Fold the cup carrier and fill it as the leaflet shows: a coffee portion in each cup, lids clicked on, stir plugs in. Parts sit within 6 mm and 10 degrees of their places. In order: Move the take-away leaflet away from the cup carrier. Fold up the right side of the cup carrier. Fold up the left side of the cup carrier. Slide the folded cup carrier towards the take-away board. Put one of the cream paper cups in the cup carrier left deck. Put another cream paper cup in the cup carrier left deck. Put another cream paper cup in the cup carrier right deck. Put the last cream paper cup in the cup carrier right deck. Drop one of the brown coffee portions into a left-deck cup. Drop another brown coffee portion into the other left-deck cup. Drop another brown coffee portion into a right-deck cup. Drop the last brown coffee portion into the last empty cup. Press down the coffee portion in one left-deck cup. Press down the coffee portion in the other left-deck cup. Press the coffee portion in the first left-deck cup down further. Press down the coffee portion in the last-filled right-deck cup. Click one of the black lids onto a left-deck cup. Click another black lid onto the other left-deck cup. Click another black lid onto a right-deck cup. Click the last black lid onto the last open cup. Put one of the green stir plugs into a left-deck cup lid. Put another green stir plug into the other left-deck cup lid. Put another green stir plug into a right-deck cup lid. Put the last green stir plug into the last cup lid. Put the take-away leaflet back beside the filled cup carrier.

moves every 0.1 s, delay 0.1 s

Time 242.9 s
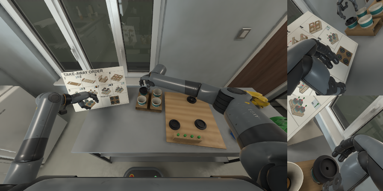C549 R508626384498600500439499580060t517508624i527585625m506585625r487540567e585567303 L419626343522597513441524423044t517483624i526423624m506423624r485423621e403605234 E500549

R533503460e543496475
R532507460499500499500
R531508460
R531507460
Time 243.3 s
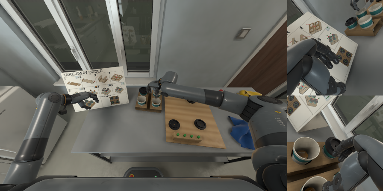C549 R523628365499600500440499580060t517508624i527585625m506585625r487540567e607566288 L419626343521597513440524423044t517483624i526423624m506423624r485423621e403605234 E500549

R532506460500501500500
R533507460
R532507459
R531506460
